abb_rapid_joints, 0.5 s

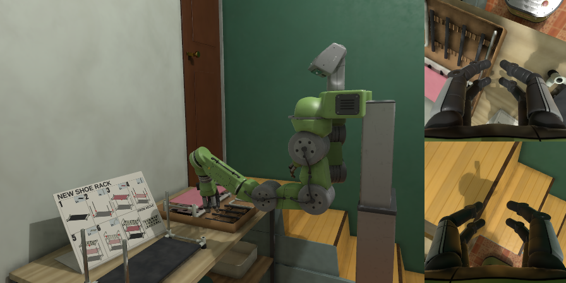R joints 62 -12 63 72 146 108 -125, 331 -672 893, 26 -49 -83, -88 -47 0, 40, tips 18 -28 147, 18 28 147, -18 28 147, -18 -28 147. L joints -3 -9 79 48 90 -157 10, 511 90 900, 0 -35 -94, -33 88 -33, 14, tips 19 15 147, 18 -15 146, -18 -15 147, -18 15 147. Torso joints 623. Base. Camera -138 1233 1373, 49 -86 -14, -87 -49 -3
T_ROB_R: MoveAbsJ [62.3,-11.6,62.5,72.1,145.7,107.9,-125.0], vmax, fine, tool0;
T_ROB_R: g_MoveTo 40.2;
T_ROB_R: Set_thumb [18.4,-28.1,146.5];
T_ROB_R: Set_index [18.4,28.1,147.0];
T_ROB_R: Set_middle [-18.4,28.1,147.0];
T_ROB_R: Set_ring [-18.4,-28.1,146.9];
T_ROB_L: MoveAbsJ [-2.6,-8.7,79.4,48.1,90.2,-156.6,10.2], vmax, fine, tool0;
T_ROB_L: g_MoveTo 14.5;
T_ROB_L: Set_thumb [18.6,15.2,146.6];
T_ROB_L: Set_index [18.4,-15.3,146.4];
T_ROB_L: Set_middle [-18.4,-15.1,146.6];
T_ROB_L: Set_ring [-18.4,15.0,146.7];
Set_torso [622.9];
Set_base [0.0,0.0,0.0];

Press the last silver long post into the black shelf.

T_ROB_R: g_MoveTo 40.7;
T_ROB_R: Set_thumb [18.4,-28.3,146.6];
T_ROB_R: Set_index [18.4,28.4,147.0];
T_ROB_R: Set_middle [-18.4,28.4,147.0];
T_ROB_R: Set_ring [-18.4,-28.5,147.0];
T_ROB_L: MoveAbsJ [-18.8,2.3,67.4,48.1,75.2,-158.8,5.3], vmax, fine, tool0;
T_ROB_L: g_MoveTo 14.6;
T_ROB_L: Set_thumb [18.6,14.9,146.5];
T_ROB_L: Set_index [18.4,-15.6,146.4];
T_ROB_L: Set_middle [-18.4,-15.7,146.4];
T_ROB_L: Set_ring [-18.4,15.2,146.8];
Set_base [0.1,-0.1,0.0];
